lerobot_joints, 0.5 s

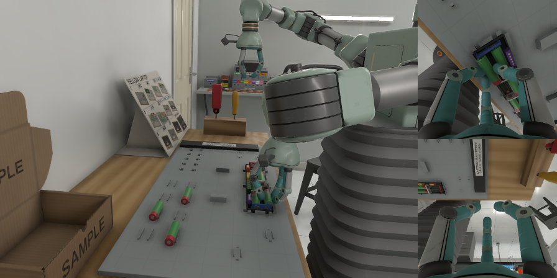R joints 132 63 -114 103 -112 124 -65, 426 -386 290, 0 0 -100, -49 -87 0, 28, tips 0 -22 147, 20 11 147, -19 11 147. L joints 83 33 -100 134 -143 102 71, 361 110 35, 11 -1 -99, 99 0 11, 14, tips 0 20 147, 9 -9 144, -9 -9 144. Torso joints 389. Base. Camera 450 828 376, 9 -96 -27, -99 -10 3
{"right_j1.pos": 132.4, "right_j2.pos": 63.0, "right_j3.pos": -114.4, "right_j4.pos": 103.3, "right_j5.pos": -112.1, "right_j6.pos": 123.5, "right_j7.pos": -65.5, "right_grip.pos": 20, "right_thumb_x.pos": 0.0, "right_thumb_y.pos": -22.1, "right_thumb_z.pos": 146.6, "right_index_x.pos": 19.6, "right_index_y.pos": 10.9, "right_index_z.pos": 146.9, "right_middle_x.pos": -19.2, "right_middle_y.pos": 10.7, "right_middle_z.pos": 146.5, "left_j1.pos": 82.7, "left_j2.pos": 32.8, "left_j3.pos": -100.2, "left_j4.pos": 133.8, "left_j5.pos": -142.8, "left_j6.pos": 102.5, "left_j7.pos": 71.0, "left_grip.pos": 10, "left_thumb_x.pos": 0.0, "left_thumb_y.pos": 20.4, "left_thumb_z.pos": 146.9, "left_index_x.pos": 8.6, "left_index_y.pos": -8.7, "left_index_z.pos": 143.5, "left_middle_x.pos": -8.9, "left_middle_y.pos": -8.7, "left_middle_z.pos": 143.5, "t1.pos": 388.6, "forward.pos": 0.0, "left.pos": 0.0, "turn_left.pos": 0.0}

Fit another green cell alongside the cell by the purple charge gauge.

{"right_j1.pos": 132.4, "right_j2.pos": 63.1, "right_j3.pos": -114.4, "right_j4.pos": 103.3, "right_j5.pos": -112.1, "right_j6.pos": 123.5, "right_j7.pos": -65.4, "right_grip.pos": 20, "right_thumb_x.pos": 0.0, "right_thumb_y.pos": -22.1, "right_thumb_z.pos": 146.6, "right_index_x.pos": 18.9, "right_index_y.pos": 10.9, "right_index_z.pos": 146.1, "right_middle_x.pos": -19.6, "right_middle_y.pos": 10.8, "right_middle_z.pos": 146.6, "left_j1.pos": 82.8, "left_j2.pos": 32.7, "left_j3.pos": -100.2, "left_j4.pos": 133.7, "left_j5.pos": -142.8, "left_j6.pos": 102.5, "left_j7.pos": 71.0, "left_grip.pos": 26, "left_thumb_x.pos": 0.0, "left_thumb_y.pos": 27.3, "left_thumb_z.pos": 146.6, "left_index_x.pos": 23.7, "left_index_y.pos": -13.3, "left_index_z.pos": 146.7, "left_middle_x.pos": -24.0, "left_middle_y.pos": -13.2, "left_middle_z.pos": 146.7, "t1.pos": 388.8, "forward.pos": 0.1, "left.pos": -0.1, "turn_left.pos": 0.0}
